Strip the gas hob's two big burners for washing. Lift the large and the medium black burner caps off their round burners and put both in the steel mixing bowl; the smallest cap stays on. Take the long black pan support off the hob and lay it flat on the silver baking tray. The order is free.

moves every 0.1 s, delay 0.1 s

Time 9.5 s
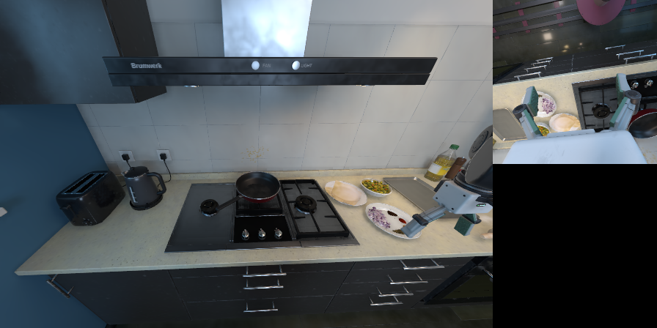C531 R623596320500600500400500496126e539497232

hold
B500495500
B500482500
B500466499
B500454499
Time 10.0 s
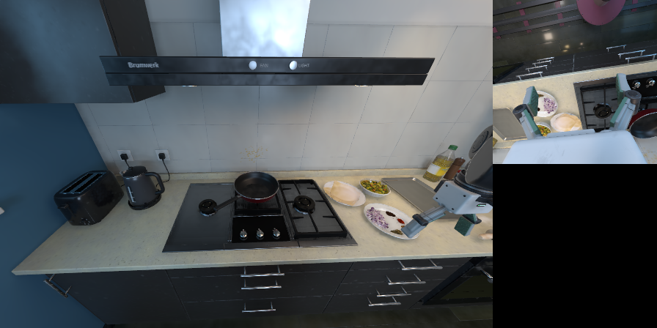C531 R623595320500600500400500496126e538496232

B500449499
B500451500
B500461500
B500475500
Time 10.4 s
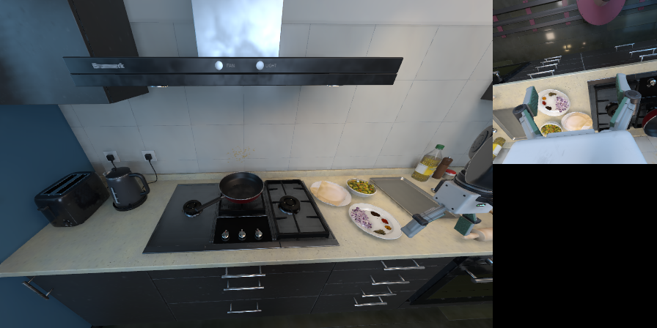C531 R623596320500600500400500496126e536497232

hold
hold
hold
hold
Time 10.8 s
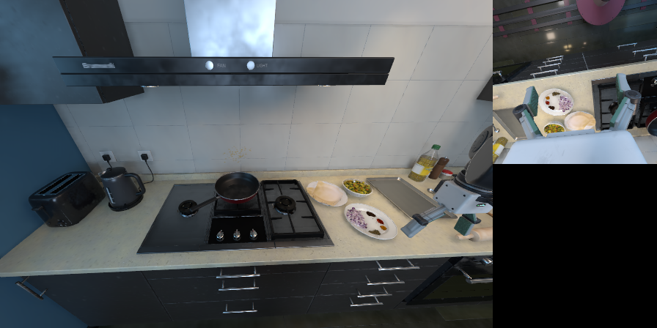C531 R623596320500600500400500496126e540496232

hold
hold
R497503506499503500460
R495507514498507501460
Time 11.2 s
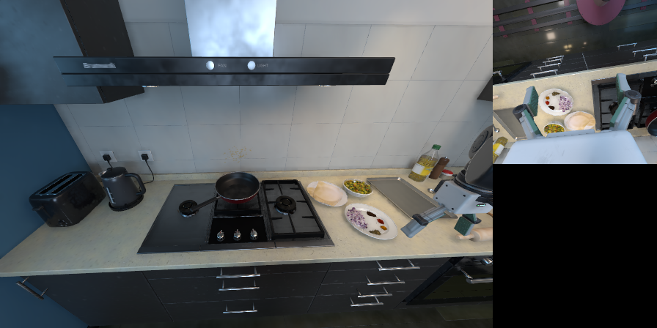C531 R623596320500600500400500496126e539497232

R491513525497512502460
R489517533495516502460
R486521539494520503460
R485523543494522503460
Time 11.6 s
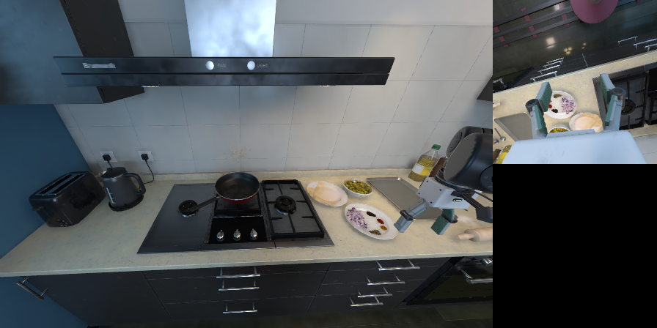C531 R620600328498600496400499509080e544496236

R483524546494523503472
R483524547494524503500
R482524547494524504500
R483525547494524504500
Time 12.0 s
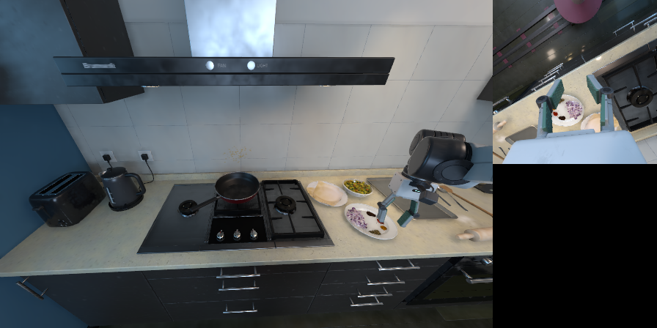C531 R615607342494599490406497534045e554496249

R483525547493524504500
R483524548493524503500
R482524548493524503500
R482524547494524503500
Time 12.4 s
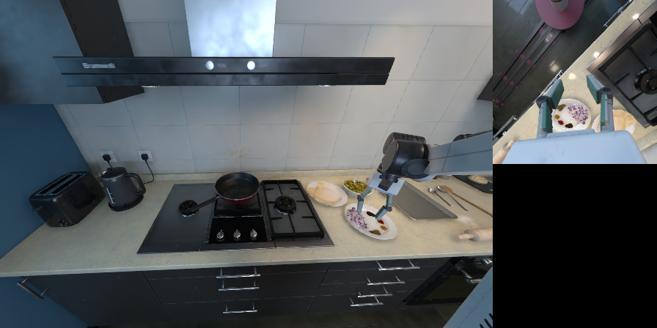C531 R609615357487598485419498558045e562499266

R482525547494523504500
R482525548494522506500
R482525550494521510500
R481526551494519513500
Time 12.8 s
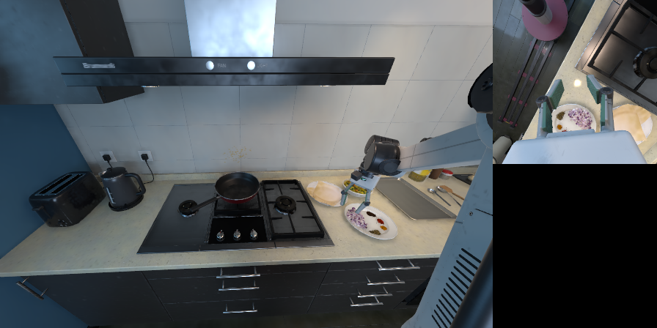C531 R604623372478596482436499577045e568504281

R481526551494518516500
R480526551494517517500
R480526552494517518500
R480526552494517518500
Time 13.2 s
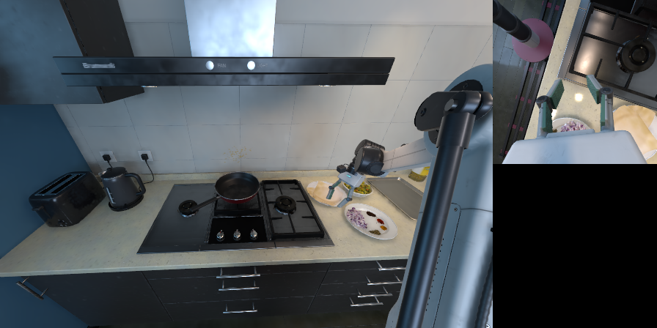C531 R597631388459590482453496588045e576514298

R480526552494517518500
R480525552494517518500
R481525552494517518500
R481525552494517518500
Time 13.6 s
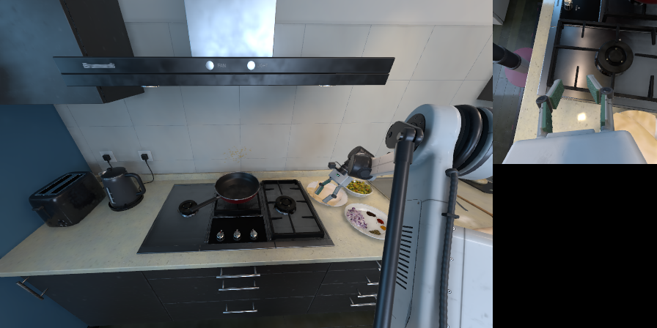C531 R591639405440579485471496596045e582528314

R481527551494517518500
R482529548495517518500
R484535542496514514500
R487541535497510510500
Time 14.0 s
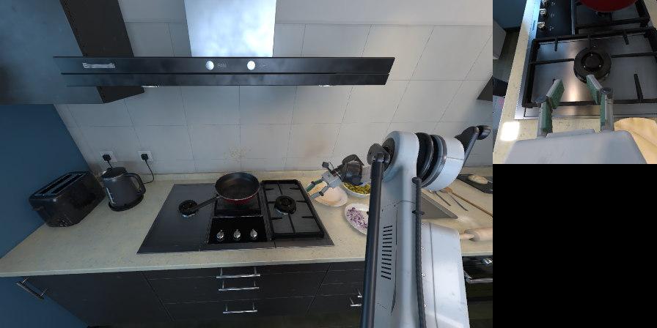C531 R585648421424565492489499599045e587544326

R490541525
R493536517500503503500
R496524509
R498513504
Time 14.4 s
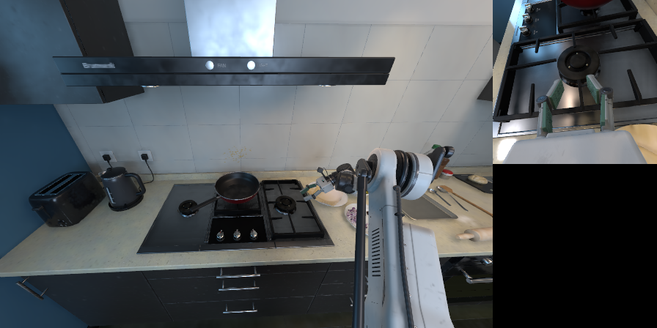C531 R582660429420560496495500600045e590557334

hold
hold
hold
R498507500
R496514501
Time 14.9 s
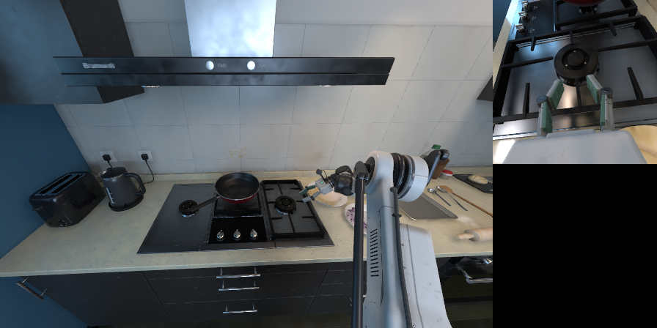C531 R581663429420560497496500600045e590560335

R494523501
R493528502
R493528501
R494524501
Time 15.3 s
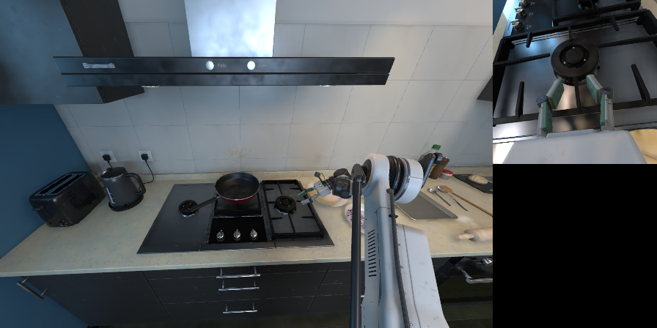C531 R580668430420560497496500600045e590563337

R496520500
R497516500
hold
R499506500
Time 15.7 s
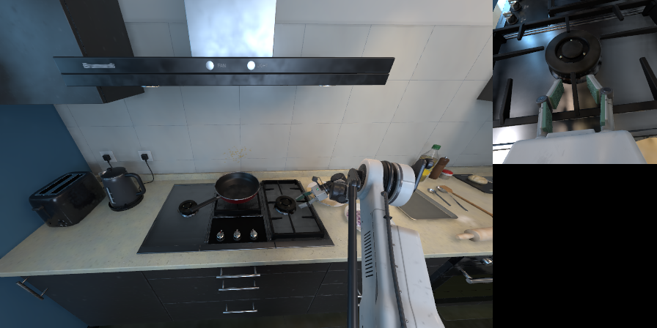C531 R578675430420559497496500600045e590568339

hold
hold
hold
hold
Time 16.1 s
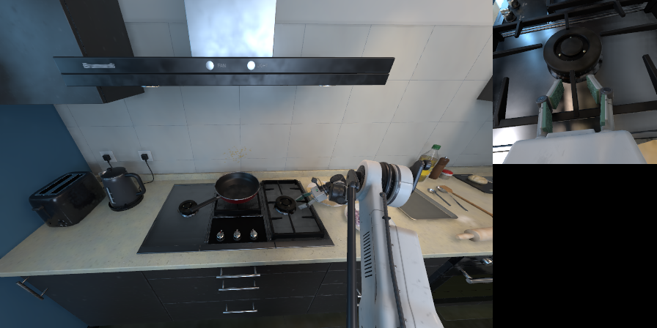C531 R578677430420560497496500600045e590569339

R500500500500500500460
R500500500500500500460
R500500500500500500460
R500500500500500500463
hold
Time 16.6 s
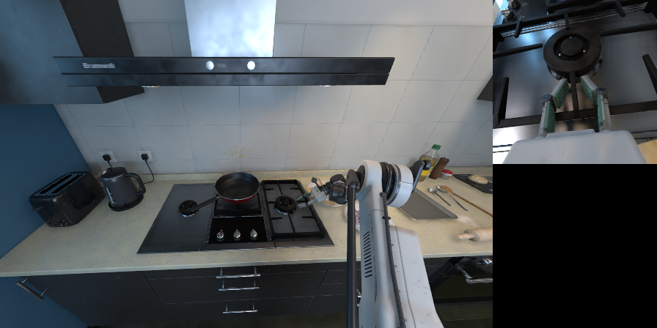C531 R578677430420560497496500600018e590569339

hold
hold
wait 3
R500495500
R500489500
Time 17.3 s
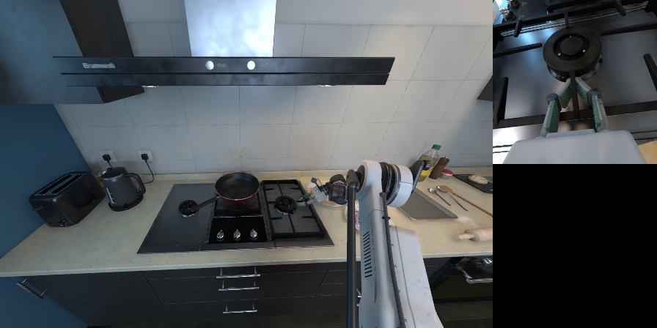C531 R578677430420560497496500600000e590569339

R500479500
R501470500500500501500
R502458499500500504500
R503447499
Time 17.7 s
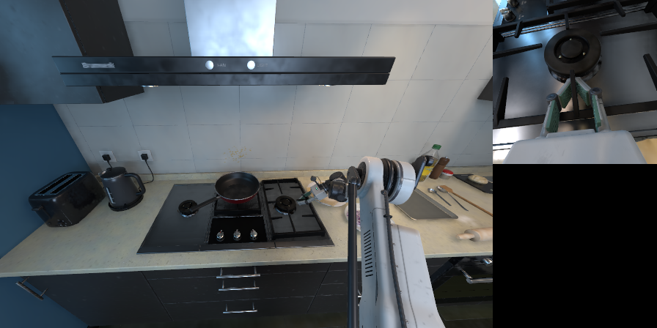C531 R578674430423563497496500600000e588564338

R509441499500503508500
R516446499500508507500
R521457499501513507500
R524470499501515506500
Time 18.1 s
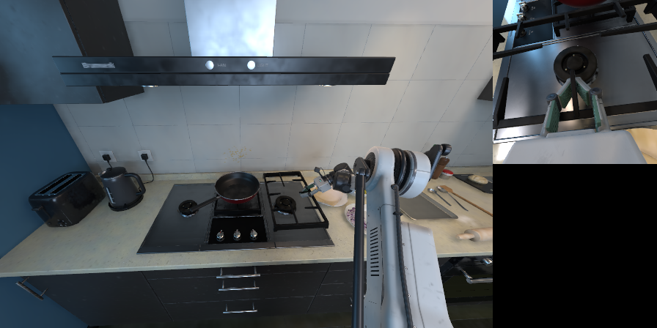C531 R580658430421562499499500600000e588555333

R522480499501514505500
R519486498500512505500
R514490498500509505500
hold
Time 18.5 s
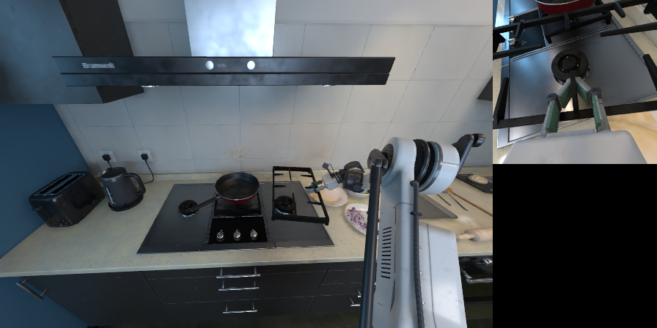C531 R587651430422561513516500599000e590547327

R505494499502501506500
R502495499502499507500
R501496500502499508500
hold
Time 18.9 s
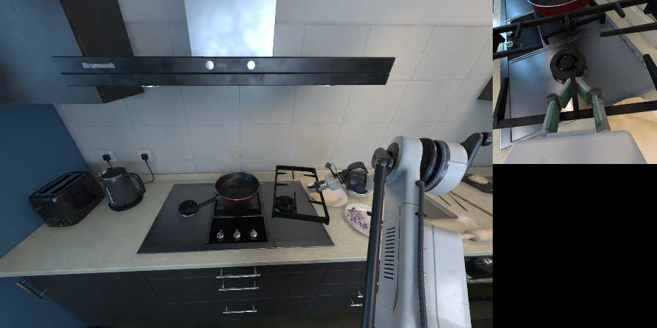C531 R589651429422560516520500598000e591547326

R500495499502501506500
hold
hold
R501495499501500506500
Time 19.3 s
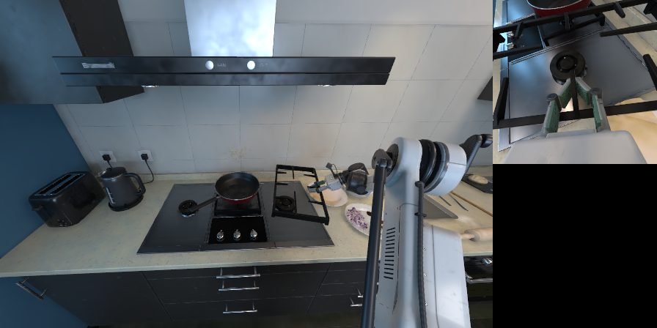C531 R589651430421558517520500598000e592547326

hold
hold
hold
B500499500
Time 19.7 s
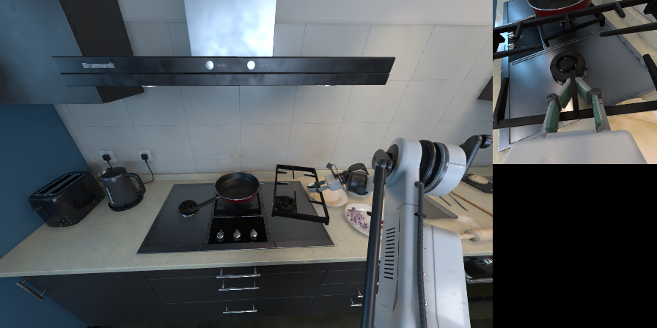C531 R589651430420558516520500598000e592548326

B500495500
B500488500
B500481500
B500474500
